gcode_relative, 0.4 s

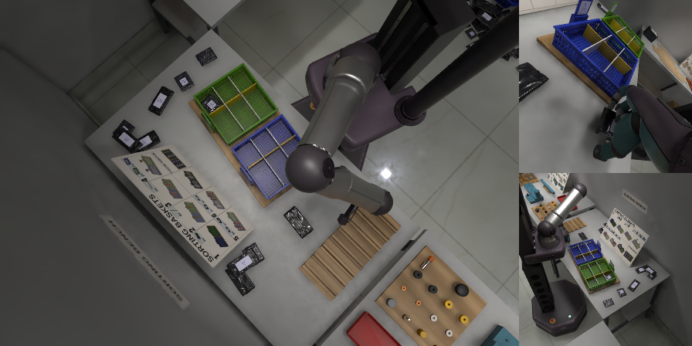R 186 235 808, 0 -1 -100, 29 -96 1, 30, tips 15 16 109, 16 77 109, 6 45 63, -10 42 56, -21 42 51. Base. Camera 473 262 1972, -7 -15 -99, -89 45 0

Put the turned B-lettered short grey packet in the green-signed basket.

G91 G1 X65.3 Y-59.2 Z34.3 A-2.5 B-5.2 C-12.2 S14.7
